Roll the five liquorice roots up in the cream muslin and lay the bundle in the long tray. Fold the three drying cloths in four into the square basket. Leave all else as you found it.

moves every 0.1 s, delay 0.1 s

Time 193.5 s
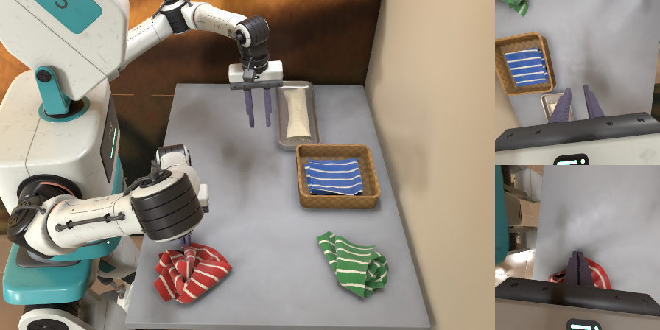C544 R463735430500600500600500507002e471631366 L509701501509600500400509501031e454650556

hold
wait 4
R501496500501501500500 L499500500498500501500
R503489500503501499500 L498499501496500501500
R504483501504500498500 L498499501496500500500
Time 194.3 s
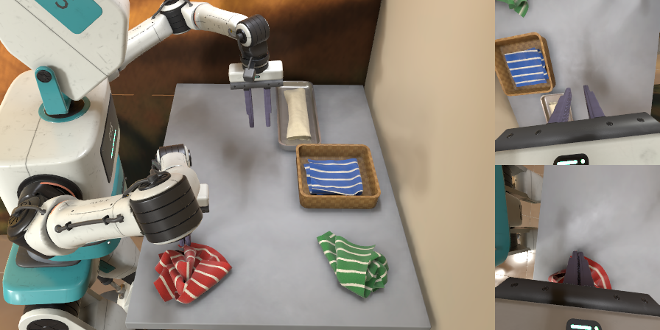C544 R463734430500600502600499506002e471631365 L509701501508600498400508501031e454650556

R504481501504500498500 L497499501495500500500
R505480501504501498500 L497499501495501501500
R507478502505501498500 L497499502495501501500
R507476502505500498500 L497498501494500501500
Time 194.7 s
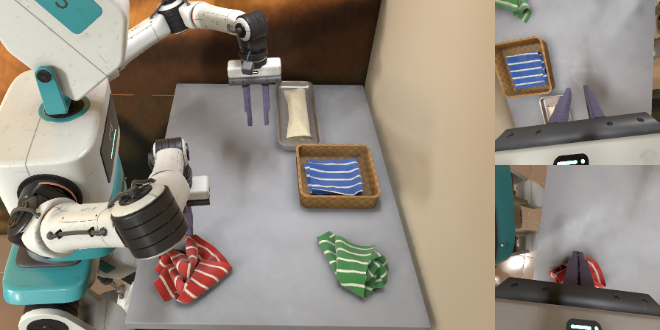C544 R465726431504600508600496505002e466629357 L508700502508599491400508501031e452652560

R508474503505500497500 L497498501493500501500
R510472503506500497500e484495483 L497499502493500501500
R511469503506500497500 L496499502493501500500
R512467504506500498500 L495498501493501500500
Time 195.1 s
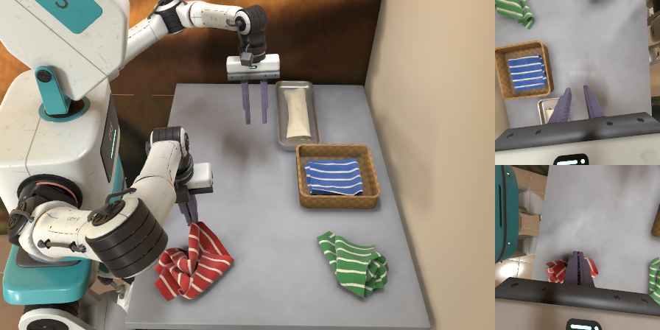C544 R470712432509598518599491504002e458627347 L506700503506598479400507501031e448655565

R513466505506500498500 L496498501493500501500
R513466504506500497500 L497499502493500502500
R513466504506500497500 L496499502493500501500
R513466505507500497500 L495498501493501501500
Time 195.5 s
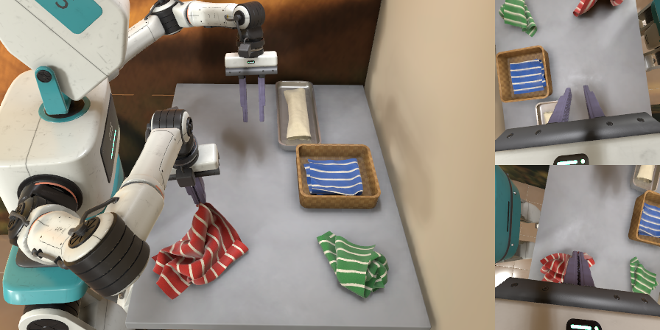C544 R475696434512595527599486503002e454628342 L504699503505595469400505501031e444658568

R512466505507500497500e491499493 L496498502492501501500
R512468506507500497500e491497495 L497499502492500501500
R511470506506500497500 L496499502493500501500
R509472506506499497500 L496499501493500501500
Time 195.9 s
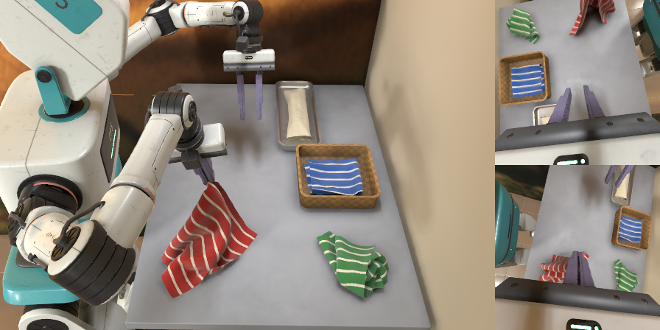C544 R480684436516592536598483502002e451628339 L502698504504591459400504501031e441660571

R509472507507499497500 L496498501492500501500
R509472508507499497500 L496498502492500501500
R509472509506499497500 L496499502493500501500
R509472509506500497500 L496499502493500501500
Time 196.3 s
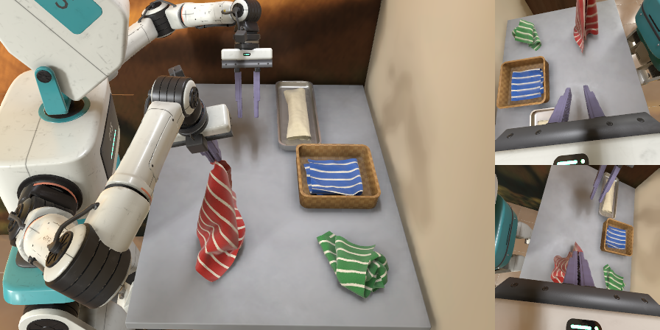C544 R484671439519587545598478502002e450628338 L501698505502586449400503500031e438663574

R509472510506500498500e498494503 L496498502493501500500
R508473511506499498500 L496498501494501500500
R508474511506499497500 L497499501494500501500
R508475510506499497500 L497500501494500501500
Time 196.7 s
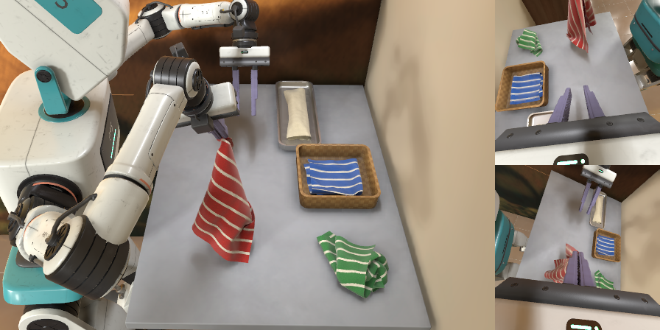C544 R488659444521582553597475500002e450626340 L499697505501581441400502501031e434665576

R508475510505499498500 L497499502494500501500
R507477510505499498500 L497498501495500501500
R507479510505499498500 L497499501495500501500
R506480509504499498500 L497499501496500500500
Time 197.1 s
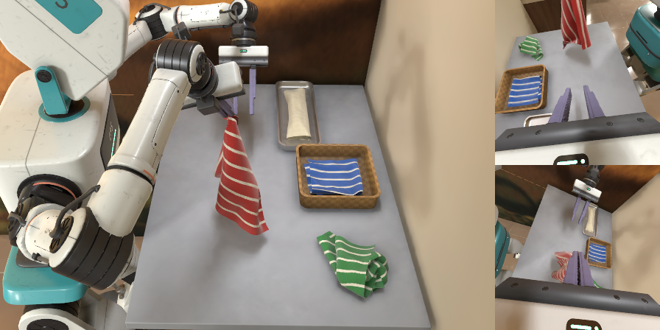C544 R491648448523577559596471500002e451624342 L498696506500575434400501501031e432667577

R505482508503499498500 L498499501496500500500
R504485506503500499500e499495504 L498500501496500501500
R504488505503500499500e498496502 L499500501497500501500
R502493503 L499499500
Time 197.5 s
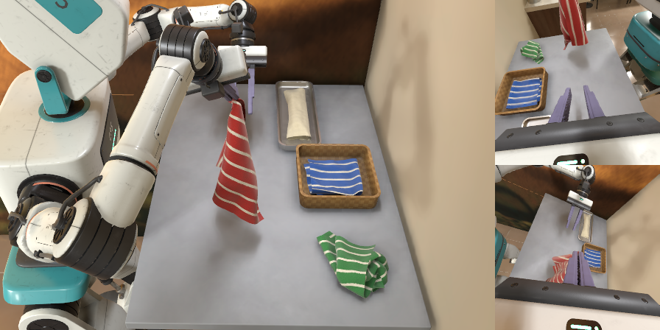C544 R493641451524574563595470499002e452623345 L497696506499571430400500501031e429669579

hold
hold
hold
hold
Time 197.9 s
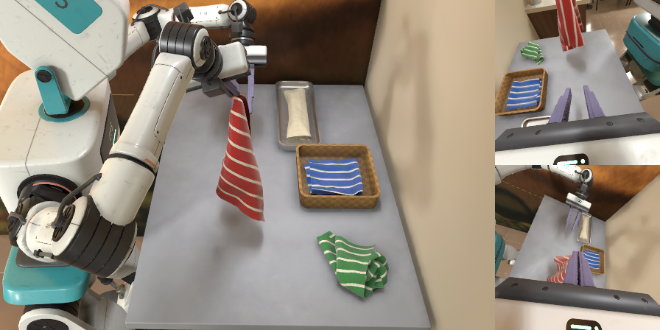C544 R493640451524573564595469499002e452622345 L497696506499571430400500501031e429669579

hold
hold
hold
hold
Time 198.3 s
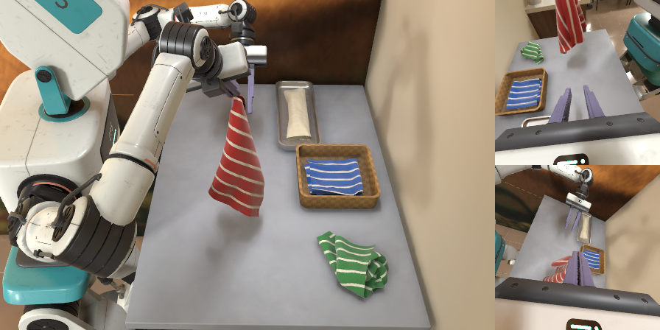C544 R493640451524573564595469499002e452622345 L497696506499571430400500501031e429669579

hold
hold
hold
hold
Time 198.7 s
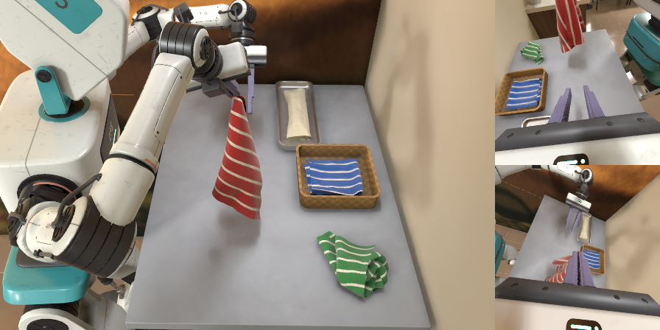C544 R493640451524573564595469499002e452622345 L497696506499571430400500501031e429669579

hold
hold
hold
hold
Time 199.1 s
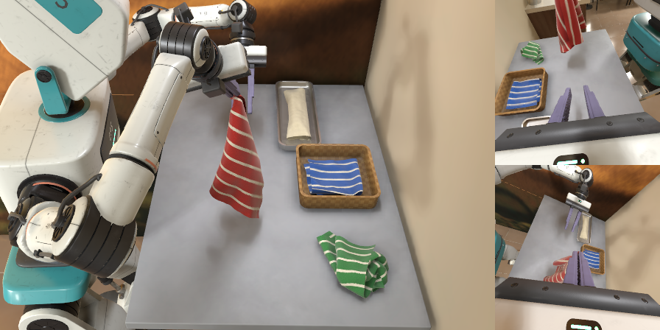C544 R493640451524573564595469499002e452622345 L497696506499571430400500501031e429669579

hold
hold
hold
hold
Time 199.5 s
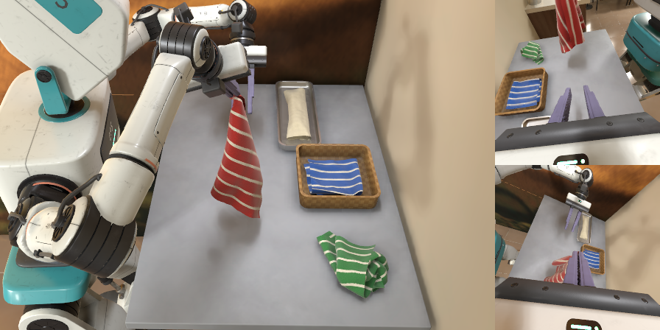C544 R493640451524573564595469499002e452622345 L497696506499571430400500501031e429669579

hold
hold
hold
hold
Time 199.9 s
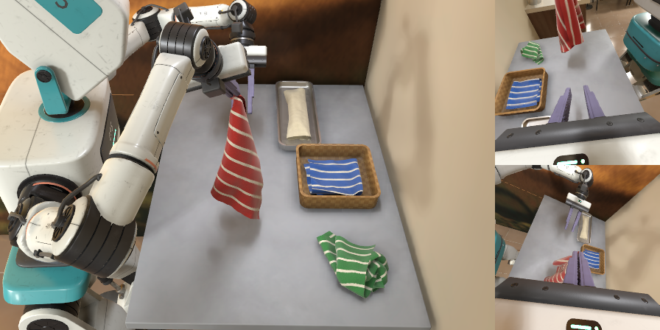C544 R493640451524573564595469499002e452622345 L497696506499571430400500501031e429669579

hold
hold
hold
hold
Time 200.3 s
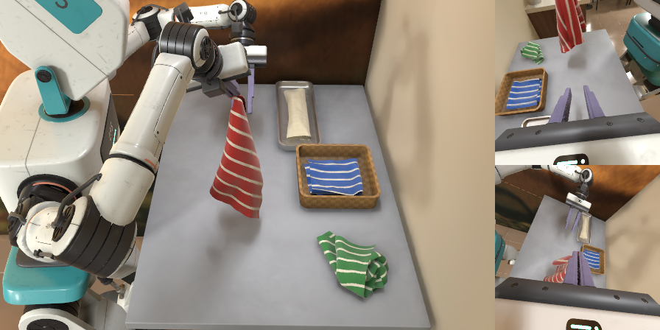C544 R493640451524573564595469499002e452622345 L497696506499571430400500501031e429669579

hold
hold
hold
hold
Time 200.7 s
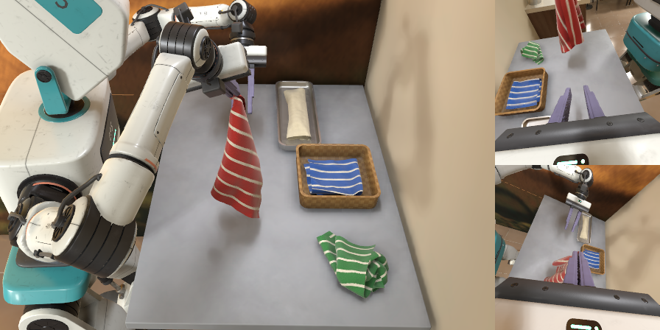C544 R493640451524573564595469499002e452622345 L497696506499571430400500501031e429669579

hold
hold
hold
hold
hold
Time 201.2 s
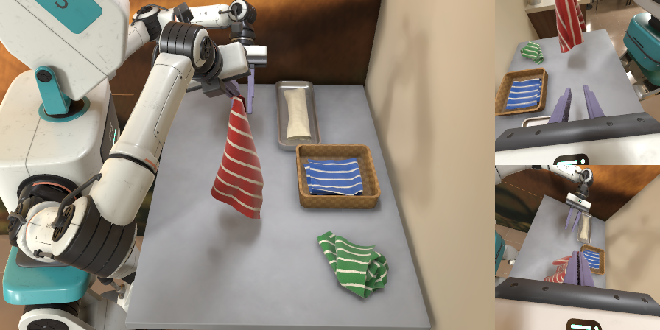C544 R493640451524573564595469499002e452622345 L497696506499571430400500501031e429669579

hold
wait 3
R500500500499498498500 L500500499499500500500
R500501500498495496500 L499501498498500500503
R501501501497494495500 L498501498497500500500
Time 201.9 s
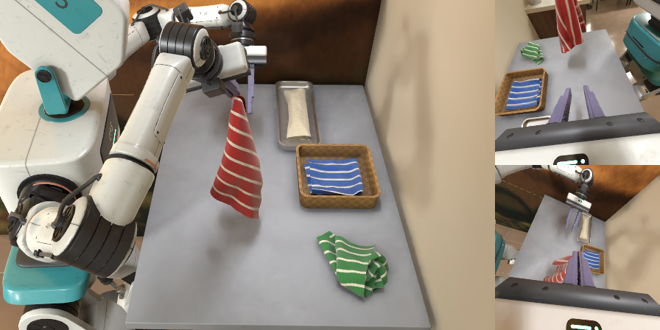C544 R493640451524573564595468500002e452622345 L497696506499571429400500501031e429669579

R501501501496493495500 L498501497
R500501501496492494500 L499501497498500500500
R500501500496492494500 L499501497497500500504
R500501500496492494500 L498500497497500500500
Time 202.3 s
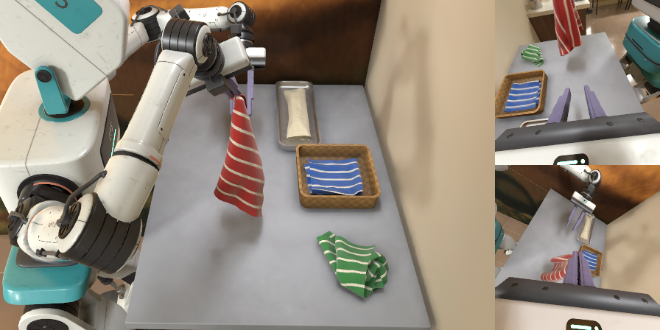C544 R494640452523575562591461512002e453622347 L496696505499568427400500501034e428670579

R500501501496491493500 L498500496497500500500
R500502501495490493500 L498501496497500500500
R500502501495490493500 L498501496496500500500
R500501501495490493500 L498501497496500500500
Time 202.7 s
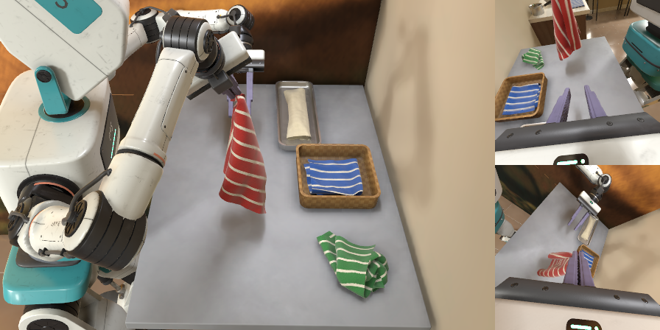C544 R494641452523576560584453527002e455622348 L495697503499565424400500501035e427671580

R500501501495490493500 L498501496497500500503
R500502501495489493500 L498501496497500500500
R500502501495489493500 L498501496496500500504
R500501500495489493500 L498501496496500500500
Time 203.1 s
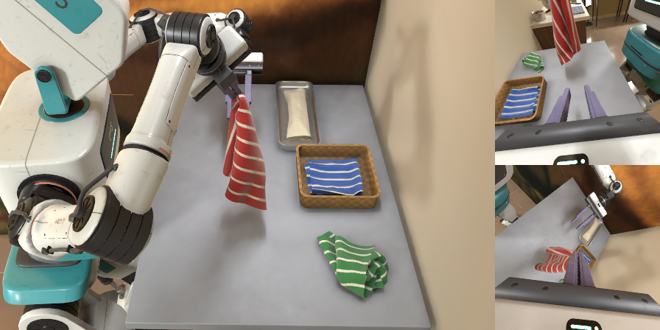C544 R494642452522579558573448544002e457623350 L494697502499561420400500501035e426672580

R500501500495489493500e501498504 L498501496497500500505
R500502501495488493500 L498501496497500500500
R499502501495488493500 L498501496497500500500
R500502501495488493500 L498501497497500500500
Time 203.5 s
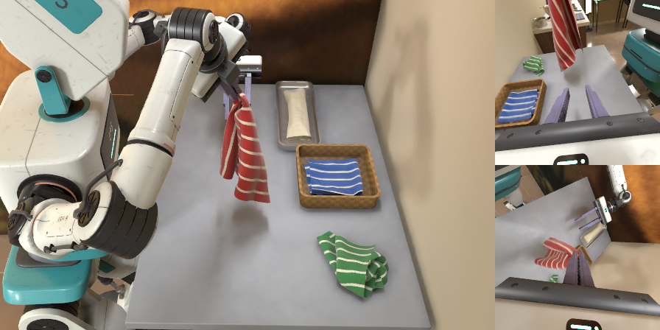C544 R494642453520581555558444559002e458622352 L493697500499556417400500501040e424673581

R501501501495489493500 L498501497497500500500
R500501501496489494500 L499501496497500500500
R499502501496488494500 L499501496497500500503
R500502501496489494500 L498501497497500500500
